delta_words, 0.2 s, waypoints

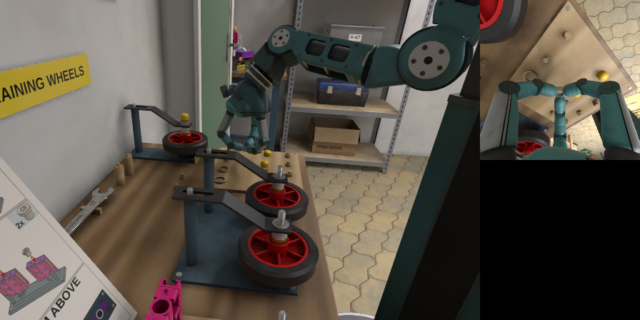R 27 292 657, -1 100 0, 99 1 14, 12, tips 0 -15 136, 13 7 136, -12 7 136. Base. Camera 329, 2 43 90, 100 -4 0

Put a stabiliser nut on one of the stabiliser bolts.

R up 37 near 7 ccw 9 close 12t500503498i495497496m506496496 B500500500
